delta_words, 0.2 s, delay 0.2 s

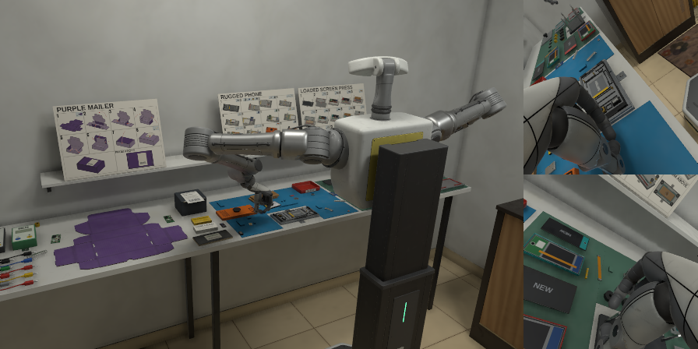R 632 741 2044, 0 100 0, -22 0 98, 10, tips 17 32 122, 18 69 124, 7 47 80, -10 44 71. L 19 838 1751, -1 100 -1, -89 -1 -46, 0, tips 18 -42 123, 19 -60 124, 7 -48 70, -11 -45 62. Base. Camera 896, 1 35 93, 100 -2 0

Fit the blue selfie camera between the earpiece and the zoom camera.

R right 0 tipaway 0 close 1t500500500i500500500m500500500r499499500 L right 74 up 6 away 47 tipaway 1 ccw 6t501494498i501506497m500500500r500500500 B500500500
